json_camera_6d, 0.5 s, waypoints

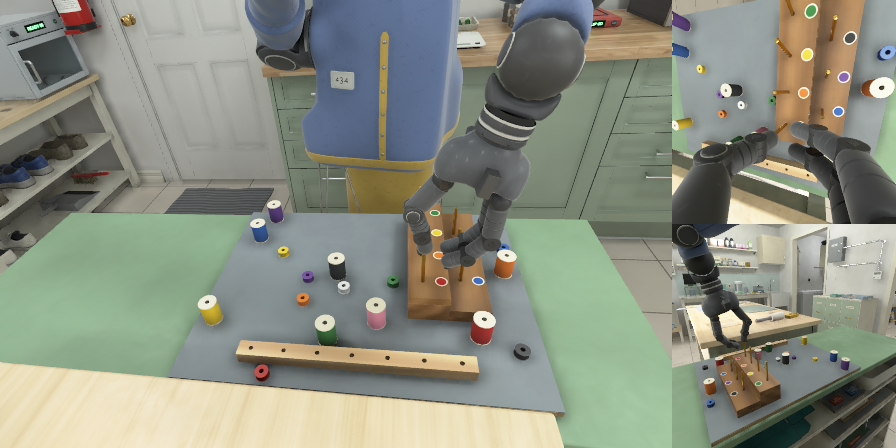R 149 32 553, -22 75 63, 96 26 2, 13, tips 0 -19 176, 15 17 178, -15 17 178. Camera 509, -9 -79 -61
{"arm": {"position": [0.149, 0.032, 0.553], "rotation": [0.151, -0.610, 0.778, 0.965, 0.263, 0.019], "gripper": 0.013, "thumb": [0.000, -0.019, 0.176], "index": [0.015, 0.017, 0.178], "middle": [-0.015, 0.017, 0.178]}}

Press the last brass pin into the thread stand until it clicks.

{"arm": {"position": [0.148, 0.027, 0.549], "rotation": [0.149, -0.612, 0.777, 0.966, 0.257, 0.017], "gripper": 0.037, "thumb": [0.000, -0.034, 0.177], "index": [0.015, 0.027, 0.178], "middle": [-0.015, 0.027, 0.178]}}
